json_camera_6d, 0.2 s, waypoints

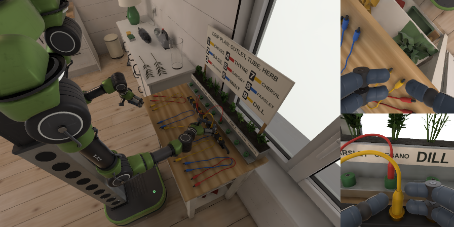R 255 64 958, 92 -20 33, 39 58 -72, 18, tips 0 -18 130, 12 17 131, -12 17 131. L -199 -51 1063, 57 55 61, -72 -4 70, 18, tips 0 18 129, 12 -17 131, -12 -17 131. Base. Camera 1608, -9 -64 -77
{"right": {"position": [0.255, 0.064, 0.958], "rotation": [0.049, -0.789, -0.612, 0.385, 0.580, -0.717], "gripper": 0.018, "thumb": [0.000, -0.018, 0.130], "index": [0.012, 0.017, 0.131], "middle": [-0.012, 0.017, 0.131]}, "left": {"position": [-0.199, -0.051, 1.063], "rotation": [-0.407, 0.834, -0.372, -0.717, -0.040, 0.696], "gripper": 0.018, "thumb": [0.000, 0.018, 0.129], "index": [0.012, -0.017, 0.131], "middle": [-0.012, -0.017, 0.131]}, "base": [0.000, 0.000, 0.000]}

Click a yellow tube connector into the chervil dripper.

{"right": {"position": [0.245, 0.069, 0.955], "rotation": [0.044, -0.792, -0.609, 0.393, 0.575, -0.718], "gripper": 0.020, "thumb": [0.000, -0.019, 0.130], "index": [0.012, 0.018, 0.131], "middle": [-0.012, 0.017, 0.131]}, "left": {"position": [-0.199, -0.051, 1.063], "rotation": [-0.403, 0.837, -0.371, -0.718, -0.038, 0.695], "gripper": 0.019, "thumb": [0.000, 0.018, 0.130], "index": [0.012, -0.017, 0.131], "middle": [-0.012, -0.018, 0.131]}, "base": [0.000, 0.001, -0.001]}
